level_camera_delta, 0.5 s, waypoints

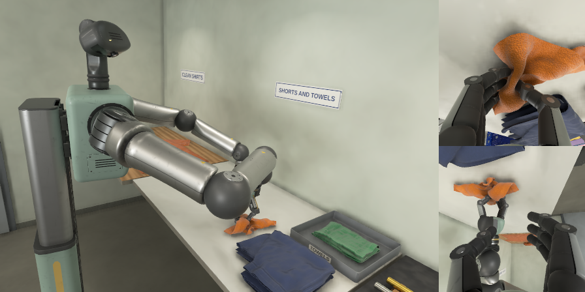R 103 522 984, -19 76 62, -92 8 -38, 54, tips 0 -37 145, 23 35 147, 0 35 146, -23 35 146. L 142 688 1108, 8 98 -18, 98 -10 -14, 10, tips 0 12 143, 23 -10 145, 0 -15 146, -23 -14 146. Base. Camera 722, 1 30 95, 100 -5 0

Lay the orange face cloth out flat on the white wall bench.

R500500500500500500501t500500500i500500500m500500500r500500500 L496483504500498500490t500491497i500501500m500507498r500506499 B500500500
